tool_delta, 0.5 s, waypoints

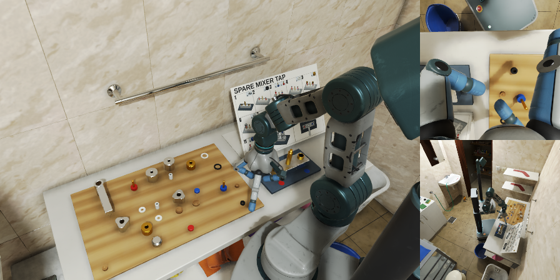R 178 837 723, 1 100 1, -96 0 27, 27, tips 0 -23 127, 124 0 138, 0 23 127, -124 0 139. Base. Camera 916, 1 67 74, 100 -2 0

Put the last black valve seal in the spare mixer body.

R550537532500501498500t500500501i500500500m500500500r499500500 B501500500
